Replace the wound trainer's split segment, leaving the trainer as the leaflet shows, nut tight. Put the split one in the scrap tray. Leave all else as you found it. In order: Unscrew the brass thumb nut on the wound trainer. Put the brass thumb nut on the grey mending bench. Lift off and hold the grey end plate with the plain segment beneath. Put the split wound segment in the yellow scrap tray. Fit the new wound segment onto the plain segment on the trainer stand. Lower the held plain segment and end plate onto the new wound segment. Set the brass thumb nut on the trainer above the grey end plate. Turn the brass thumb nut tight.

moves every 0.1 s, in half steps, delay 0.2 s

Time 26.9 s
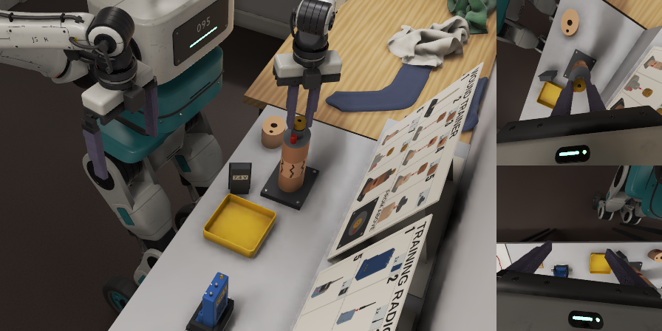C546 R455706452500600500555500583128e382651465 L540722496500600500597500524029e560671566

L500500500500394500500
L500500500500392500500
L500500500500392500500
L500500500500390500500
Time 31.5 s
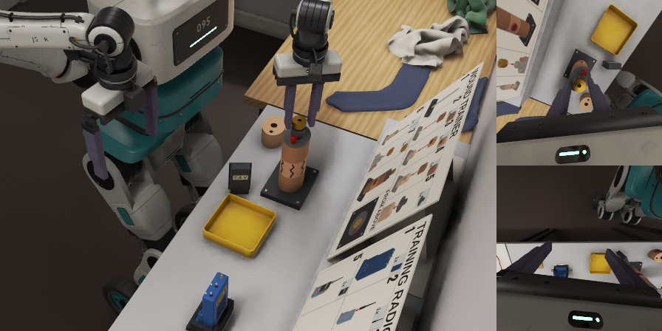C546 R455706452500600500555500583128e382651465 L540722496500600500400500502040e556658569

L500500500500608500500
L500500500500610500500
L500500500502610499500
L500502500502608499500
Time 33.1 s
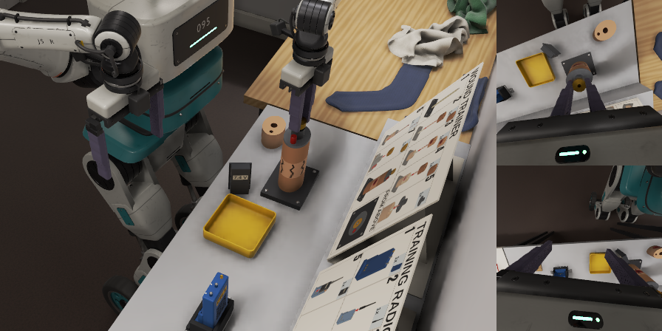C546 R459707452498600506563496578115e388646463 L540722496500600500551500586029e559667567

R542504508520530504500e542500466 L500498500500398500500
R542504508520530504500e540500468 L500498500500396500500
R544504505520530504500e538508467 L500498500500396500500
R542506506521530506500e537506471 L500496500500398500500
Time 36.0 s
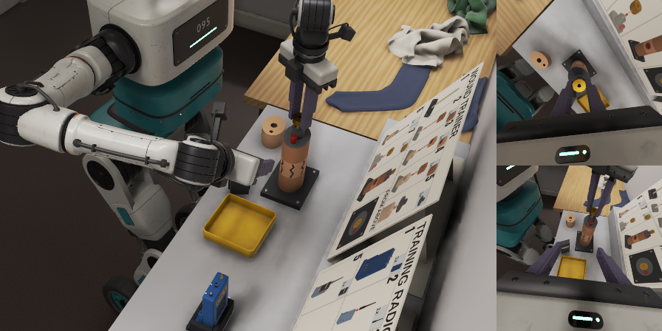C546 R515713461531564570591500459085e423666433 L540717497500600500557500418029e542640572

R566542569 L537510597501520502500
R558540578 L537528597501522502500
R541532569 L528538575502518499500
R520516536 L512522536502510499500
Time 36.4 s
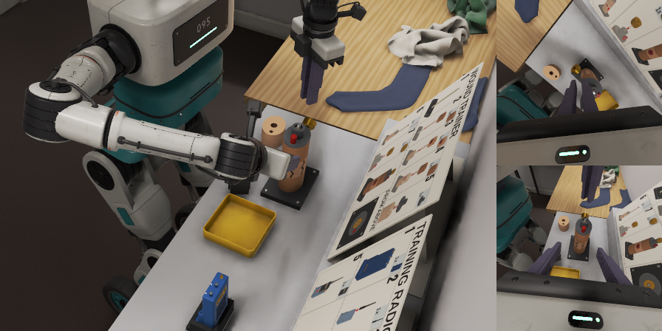C546 R529722475531565570591501459085e436664434 L547716514500600499545499411000e550639592

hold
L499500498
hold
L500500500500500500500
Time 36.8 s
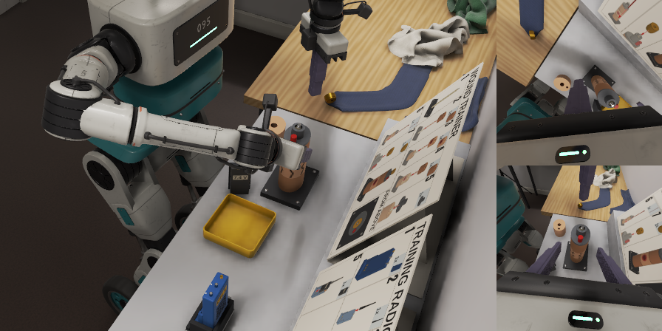C546 R533725481531564570591500459085e439664434 L550720522500600500539500408000e552640596

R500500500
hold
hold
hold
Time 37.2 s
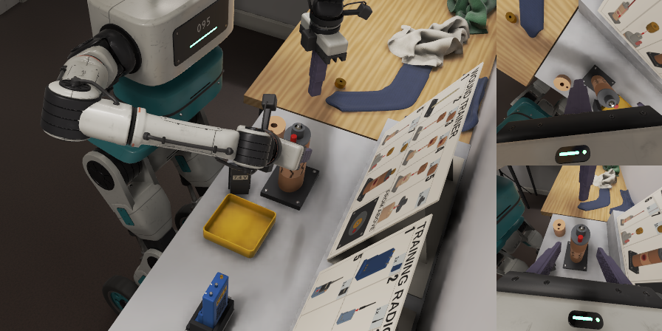C546 R533725481531564570591500459085e439664434 L550721522500600500539500408000e552640596

L510508524500510500540
L520516550500520500540
L526524569500526500540
L529526579500532500540
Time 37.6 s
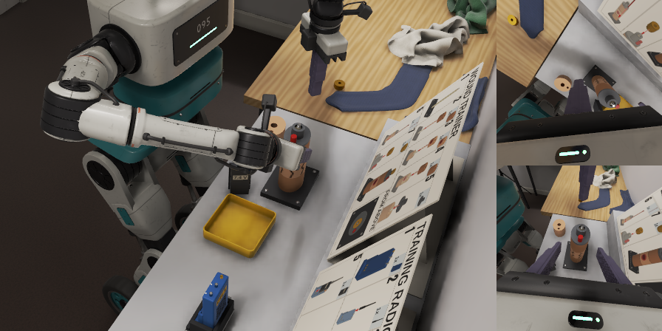C546 R533725481532564570591500459085e439664434 L551722525500600500534500406000e554641601

L531528583500534500523
L531528583502534499500
L531528583502534499500
L531528583502534499500
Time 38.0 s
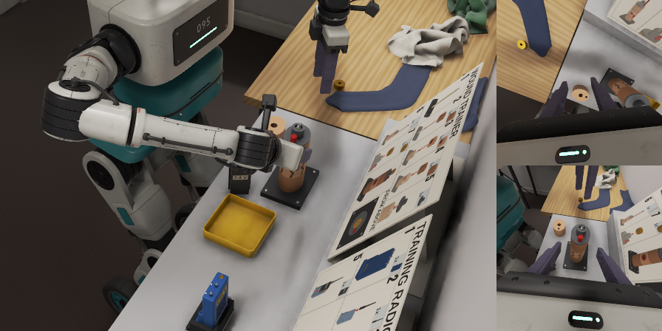C546 R533725481531564570591500459085e439664434 L558728543500600499510499401055e559649620

L531528583502534499500e507560582
L531528583502534499500
L530532581503534501500e497572576
L531534578502534499500e490576575
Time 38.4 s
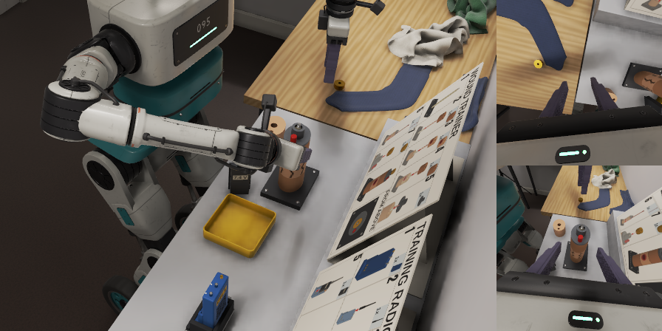C546 R533725481531564570591500459085e439664434 L564734561500600499483499401055e560662639

L531540576502532499500
L530544574502534499500
L531548570502534499500
L530550568502532499500
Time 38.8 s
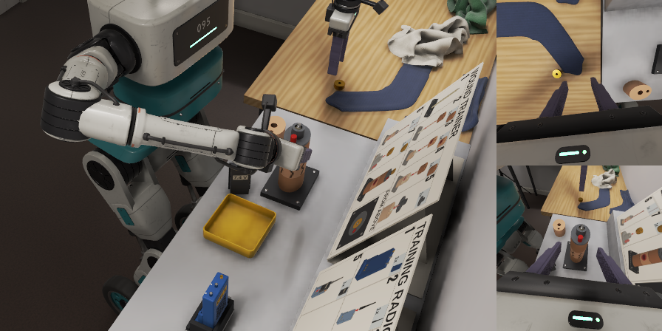C546 R533725481531564570591500459085e439664434 L571742579500600499459499409055e556678654

L525544557500528500500
L518534543500520500500
L509518522502510499500
L502504506502504499500
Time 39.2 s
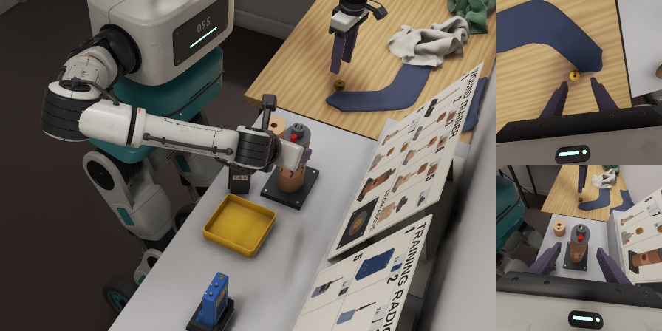C546 R533725481531564570591500459085e439664434 L577752592499600499439499421055e550689663

L500500500
hold
hold
L501504497500510500500
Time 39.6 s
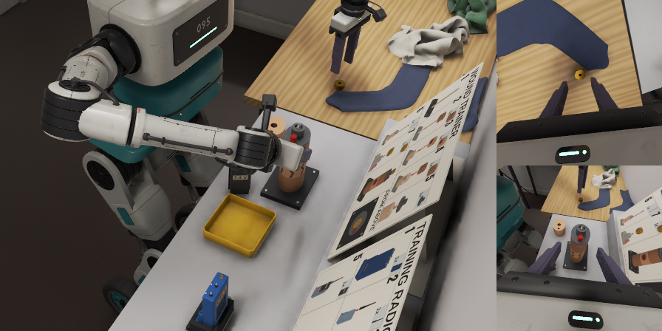C546 R533725481531564570591500459085e439664434 L578754594499600500436500423055e549690663

L501510497500520500500
L501516497500528500500
L499518498500534500500
L499518498500534500500
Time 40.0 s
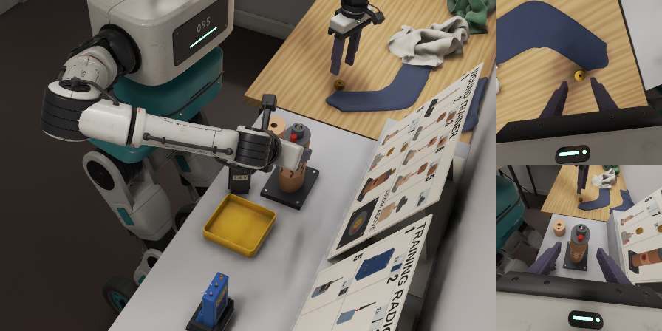C546 R533725481531564570591500459085e439664434 L578756594499600500426500432055e550689663

L501518497500534500500
L501518496500536500500
L501518496499536498500
L499518498500534500500
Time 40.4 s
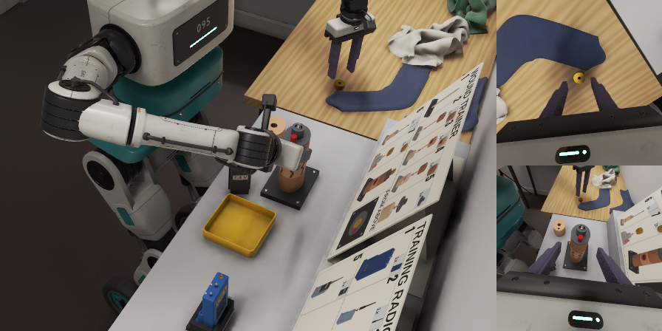C546 R533725481531564570591500459085e439664434 L578760593499600500411500455055e550690662

L501518497500532500500
L501518497500528500500
L499520498498522501500
L500526500498512501500
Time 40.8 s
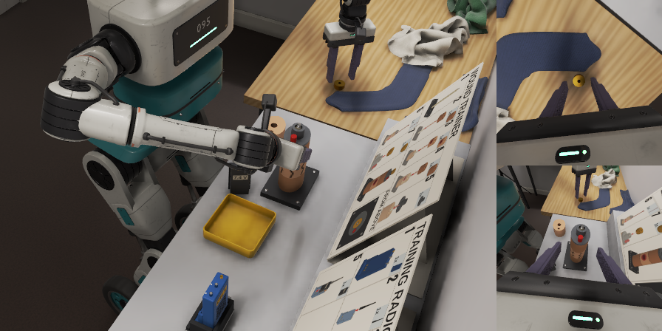C546 R533725481531564570591500459085e439664434 L578764592500600501402500478055e551690662

L500532500e504510499
L500522500e502512499
hold
hold
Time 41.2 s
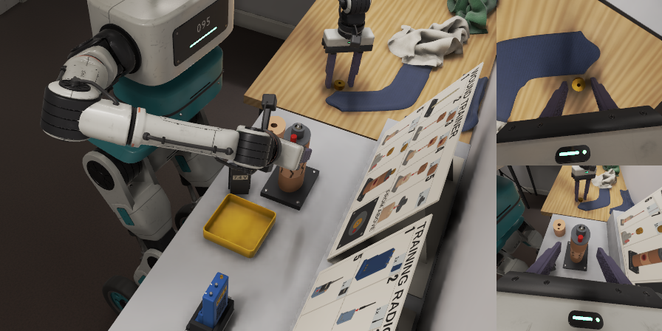C546 R533725481531564570591500459085e439664434 L578770593499600500401499484055e551692662

hold
L499500498500500500460
L499500498500500500460
L500500500500500500460
L500500500500500500460
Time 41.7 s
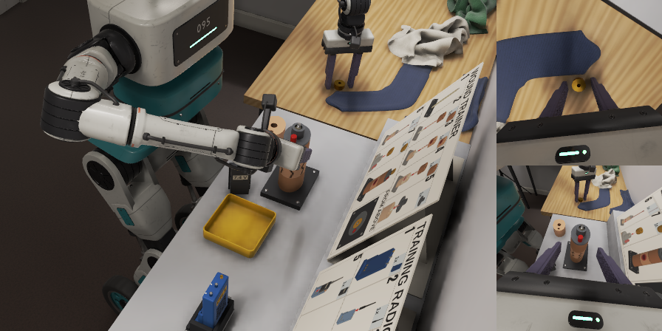C546 R533725481531564570591500459085e439664434 L578770592499600500401499484055e551692662

L500500500500500500490
L500500500500500500490
L500500500500500500490
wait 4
L499468498
L496438489
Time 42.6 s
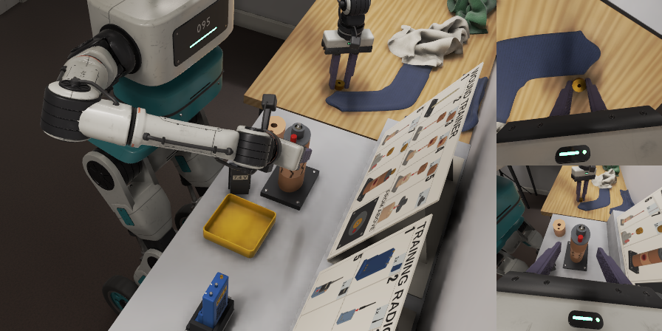C546 R533725481531564570591500459085e439665434 L578770592499600500401499484031e551692662

L484438457
L470456426502502499500
L463476409
L460492401498504501500e552454418
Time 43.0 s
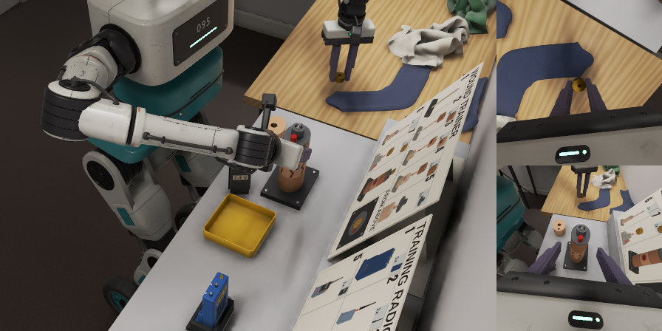C546 R533725481531564570591500459085e439664434 L575758583500600500401500484031e557687656

L460498400e548458407
L460498400498502501500
L460498400498502501500
R501502504 L460498400498502501500
